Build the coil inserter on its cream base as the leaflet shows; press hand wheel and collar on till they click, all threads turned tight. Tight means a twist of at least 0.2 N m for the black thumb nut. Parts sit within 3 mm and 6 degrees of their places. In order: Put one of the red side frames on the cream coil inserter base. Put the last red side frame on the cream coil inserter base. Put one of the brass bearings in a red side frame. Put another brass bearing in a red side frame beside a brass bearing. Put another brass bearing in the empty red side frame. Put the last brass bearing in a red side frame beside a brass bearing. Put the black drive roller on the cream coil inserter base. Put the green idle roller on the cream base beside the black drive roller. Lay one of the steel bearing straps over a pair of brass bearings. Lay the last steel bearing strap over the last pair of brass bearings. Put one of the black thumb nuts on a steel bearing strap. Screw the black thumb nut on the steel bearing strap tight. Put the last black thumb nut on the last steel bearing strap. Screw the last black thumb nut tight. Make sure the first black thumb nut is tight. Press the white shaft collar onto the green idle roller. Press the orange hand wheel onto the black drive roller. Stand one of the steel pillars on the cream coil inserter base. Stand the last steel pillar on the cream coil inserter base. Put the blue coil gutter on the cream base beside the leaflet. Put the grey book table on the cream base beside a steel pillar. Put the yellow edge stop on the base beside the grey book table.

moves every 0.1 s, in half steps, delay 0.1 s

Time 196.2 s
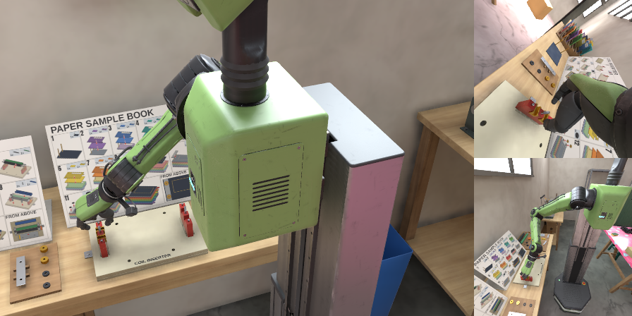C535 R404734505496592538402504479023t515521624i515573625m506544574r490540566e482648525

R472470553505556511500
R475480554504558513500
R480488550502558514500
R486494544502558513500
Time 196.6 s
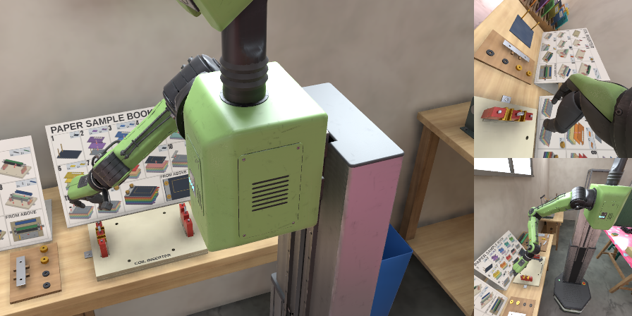C535 R399729516504591541402497518023t515521624i515573625m506544574r490540566e477646526

R492498539501556511500
R496500533501556511500
R501502526500558509500
R506504517499558507500
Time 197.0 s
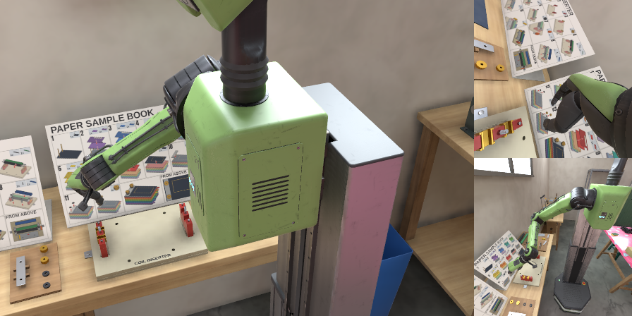C535 R398729523513592537418489556023t515521624i515573625m506544574r490540566e475655520

R511506508499558507500
R512508501498558505500
R514510489498558505500
R514510478497558504500
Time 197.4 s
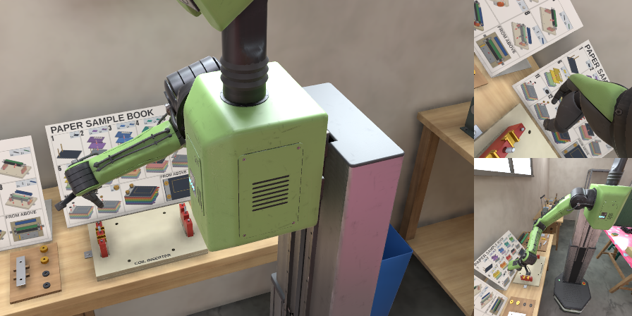C535 R401731524523593528449488585023t515521624i515573625m506544574r490540566e471665512

R516508468496556502500
R513506463497550499500
R513504463498542496500
R510502464498534496500
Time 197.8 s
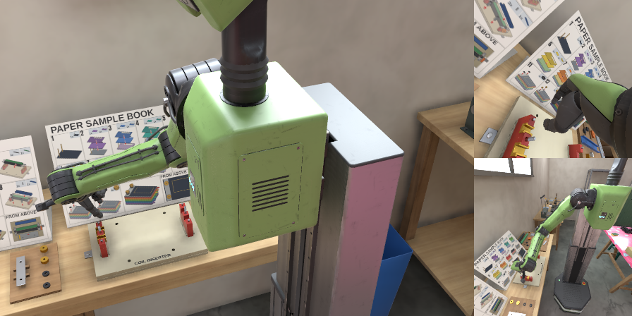C535 R404733517530594515485489598023t515521624i515573625m506544574r490540566e465673503

R505500473499524498500
hold
hold
hold
